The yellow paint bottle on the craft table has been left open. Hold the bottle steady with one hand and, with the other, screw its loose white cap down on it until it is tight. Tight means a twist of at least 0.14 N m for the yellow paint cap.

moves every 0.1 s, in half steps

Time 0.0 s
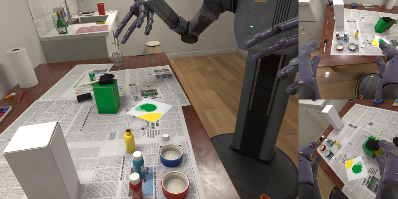C530 R479546478459562433437534570151t522413676i522587676m478587676r478413676e559573583 L567544369419559505503495600152t522588676i522412676m478412676r478588676e705567375

Rt500501500i500499500m500499500r500501500 Lt500499500i500501500m500501500r500499500
R498504493502500501500t500509500i500491500m500491500r500509500 L498502501t500491500i500509500m500509500r500491500
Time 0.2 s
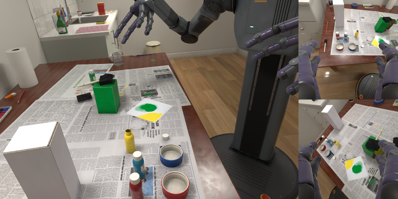C530 R478546478459562433437534570151t522414676i522586676m478586676r478414676e559573583 L566544369419559505503495600152t522586676i522414676m478414676r478586676e705567375

R494510484506498500500t500512500i500488500m500488500r500512500 L495504505t500488500i500512500m500512500r500488500
R497518472509496498500t500510500i500489500m500489500r500511500 L490508508499498502500t500489500i500511500m500511500r500489500
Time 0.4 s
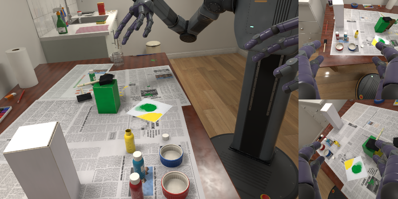C530 R478547476460564434436532570134t522423676i522576676m478576676r478424676e557571584 L566545370419559505503495600135t522577676i522423676m478423676r478577676e705567375

R502524461513496499500t500507499i500490499m500490499r500510499 L487510509499496502500t500493500i500511500m500511500r500489500
R508528455515496498500t500505500i500489500m500489500r500511500 L487512511499496502500t500495500i500511500m500511500r500489500
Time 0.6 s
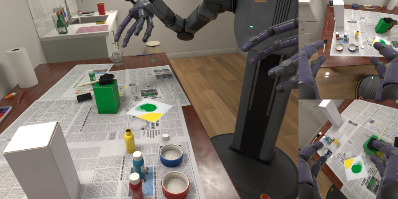C530 R478550471461568437435528570123t522428676i522570676m478570676r478430676e552568585 L564546371419558504501495600124t522572676i522429676m478429676r478571676e705568375

R516530450517494498500t500505500i500489500m500489500r500511500 L487514511498496501500t500495500i500511500m500511500r500489500
R519532451519492499500t500507500i500488500m500488500r500512500 L484516512498496501500t500494500i500511500m500511500r500489500
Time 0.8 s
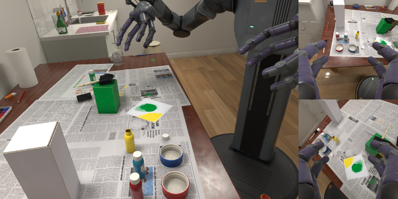C530 R480554466463572441433524571113t522431676i522563676m478563676r478437676e546564585 L562548372419558502500496600114t522569676i522436676m478436676r478564676e704568375

R523532452519492497500t500508500i500489500m500489500r500511500 L482514512499496502500t500493500i500511500m500511500r500489500
R529532454519492497500t500509500i500489500m500489500r500511500 L484514512499494502500t500492500i500511500m500511500r500489500
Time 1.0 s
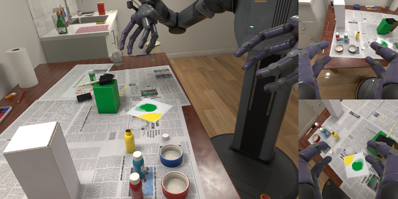C530 R483558461466577446432519570100t522436676i522556676m478556676r478444676e539558585 L560549373418557500498496600102t522564676i522443676m478443676r478557676e704569376

R532532457518492496500t500509500i500488500m500488500r500512500 L484514514499494502500t500491500i500512500m500512500r500488500
R536532460518492496500t500509500i500488500m500488500r500512500 L484514514499496502500t500491500i500512500m500512500r500488500
